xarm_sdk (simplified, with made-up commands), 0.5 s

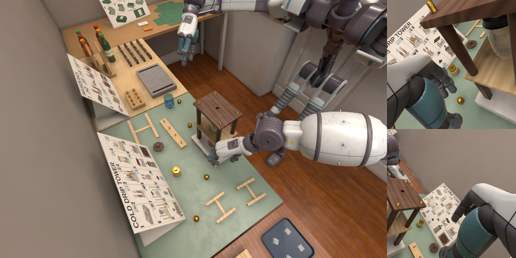R 691 -277 392, 28 20 -94, 76 55 34, 38, tips 21 18 153, 21 98 155, 9 55 93. L 782 104 157, 0 0 -100, -81 58 1, 44, tips 21 -26 153, 33 -90 155, 9 -90 154. Base. Camera 1063 317 861, -31 -49 -82, -81 58 -4
right.set_servo_cartesian([691.3, -277.4, 391.9, 160.1, 0.2, 125.7])
right.set_gripper_position(274)
right.move_thumb(21.3, 17.7, 153.3)
right.move_index(21.1, 98.4, 154.8)
right.move_middle(8.7, 54.5, 93.0)
left.set_servo_cartesian([781.8, 103.9, 157.4, 179.7, 0.0, -125.6])
left.set_gripper_position(315)
left.move_thumb(21.3, -25.9, 152.9)
left.move_index(33.4, -90.3, 154.8)
left.move_middle(8.7, -90.3, 154.1)
base.move(0.0, 0.0, 0.0)

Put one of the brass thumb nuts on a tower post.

right.set_servo_cartesian([690.8, -277.2, 392.7, 160.0, 0.2, 125.8])
right.set_gripper_position(275)
right.move_thumb(22.0, 17.5, 153.2)
right.move_middle(8.7, 54.5, 93.1)
left.set_servo_cartesian([853.7, 76.0, 82.2, 180.3, 0.2, -139.2])
left.set_gripper_position(314)
left.move_thumb(21.3, -25.8, 152.9)
left.move_index(34.2, -90.3, 154.6)
left.move_middle(8.7, -90.5, 154.1)
base.move(-0.1, 0.0, 0.0)
